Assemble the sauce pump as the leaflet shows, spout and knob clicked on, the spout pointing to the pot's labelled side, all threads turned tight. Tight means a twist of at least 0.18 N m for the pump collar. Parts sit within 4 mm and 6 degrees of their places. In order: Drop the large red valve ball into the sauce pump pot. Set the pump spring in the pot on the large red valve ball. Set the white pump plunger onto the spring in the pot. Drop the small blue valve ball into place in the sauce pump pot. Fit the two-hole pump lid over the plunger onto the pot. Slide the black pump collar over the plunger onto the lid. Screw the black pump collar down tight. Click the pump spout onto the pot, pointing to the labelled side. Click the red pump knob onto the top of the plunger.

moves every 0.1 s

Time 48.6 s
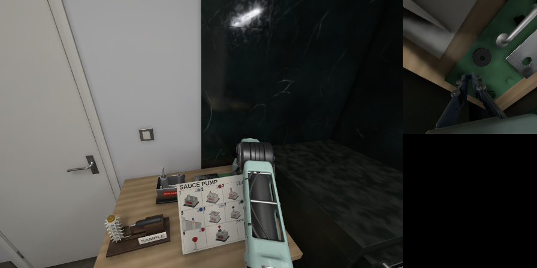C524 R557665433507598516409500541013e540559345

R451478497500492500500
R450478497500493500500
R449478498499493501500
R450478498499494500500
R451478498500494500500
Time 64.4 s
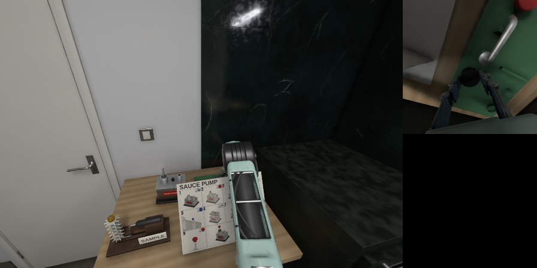C524 R545674430511599513421500561052e527560347

R500491500500500500504
R496481502500496500500
R488471504500491500500
R478464504500487500500
R469462503500484500500
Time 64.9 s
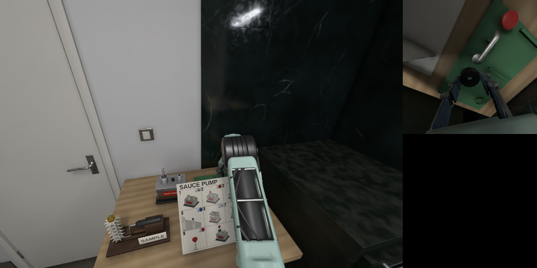C524 R538660431509598515413500549052e526553344

R464463502500482500500
R462464502500482500500
R462464502500482500500
R463464502499482501500
R463464502499482500500
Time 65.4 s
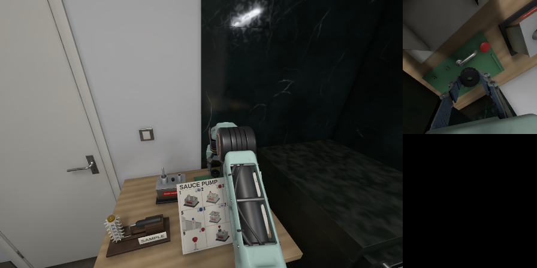C524 R518640432503598517401500516052e522544338

R463465502500483500500
R460467501500483501500
R460470501500482501500
R459474502500482500500
R457479501500482500500
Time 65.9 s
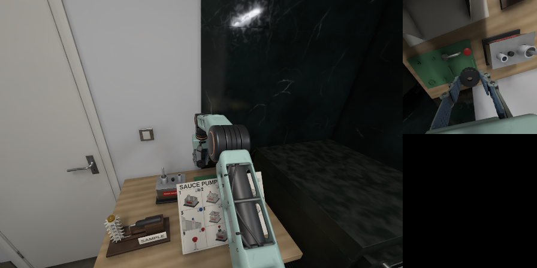C524 R495623432497598517402500482052e517541336

R457485501500483500500
R459490501500485500500
R467495501500488500500
R477498500500492501500
R488499500500495501500
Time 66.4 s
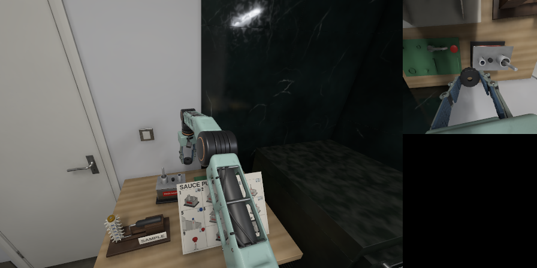C524 R478619432493598516408500460052e510546338

hold
R499500500
hold
hold
B500502500
B500506500
